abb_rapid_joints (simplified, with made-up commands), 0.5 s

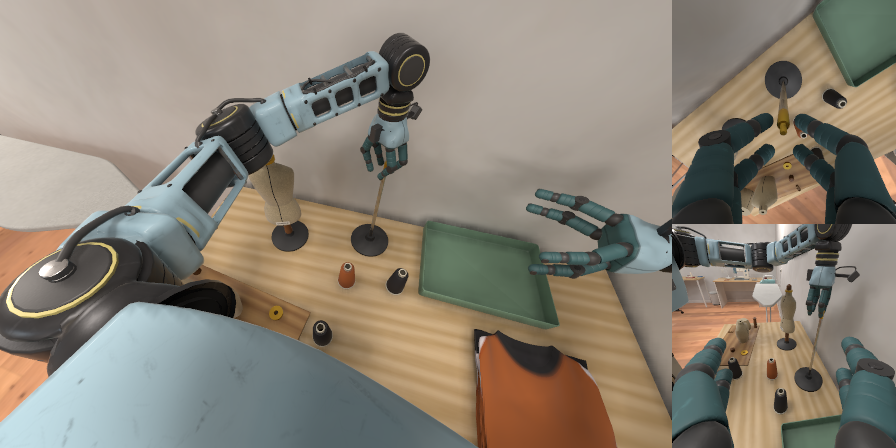R joints 29 42 -10 95 122 -89 25, 462 -164 424, -8 97 -22, 100 8 3, 112, tips 19 -66 131, 19 66 131, -19 66 131, -19 -66 131. L joints 82 28 -68 77 79 -106 113, 551 145 362, 0 0 -100, -40 -92 0, 20, tips 18 18 131, 19 -18 131, -19 -18 131, -19 18 131. Torso joints 801. Base. Head 29 54. Camera 118 34 731, 51 28 -81, 48 -88 0
T_ROB_R: MoveAbsJ [28.6,41.8,-9.5,95.3,121.9,-89.1,24.8], v10, fine, tool0;
T_ROB_R: g_MoveTo 111.7;
T_ROB_R: Set_thumb [18.6,-65.8,131.2];
T_ROB_R: Set_index [18.6,65.7,131.2];
T_ROB_R: Set_middle [-18.6,65.7,131.2];
T_ROB_R: Set_ring [-18.6,-65.7,131.2];
T_ROB_L: MoveAbsJ [82.5,27.5,-68.3,76.5,79.0,-105.7,112.6], v10, fine, tool0;
T_ROB_L: g_MoveTo 20.3;
T_ROB_L: Set_thumb [18.4,18.1,131.1];
T_ROB_L: Set_index [18.6,-18.4,131.5];
T_ROB_L: Set_middle [-18.6,-17.7,130.9];
T_ROB_L: Set_ring [-18.6,17.8,130.9];
Set_torso [800.9];
Set_base [0.0,0.0,0.0];
Set_head [28.7,54.4];

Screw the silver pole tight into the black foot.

T_ROB_L: MoveAbsJ [81.4,24.5,-66.5,75.3,76.8,-106.8,162.9], v40, fine, tool0;
T_ROB_L: Set_thumb [18.4,18.0,131.1];
T_ROB_L: Set_index [18.6,-18.2,131.5];
T_ROB_L: Set_middle [-18.6,-17.6,131.0];
T_ROB_L: Set_ring [-18.6,17.4,131.2];
Set_head [28.8,54.4];
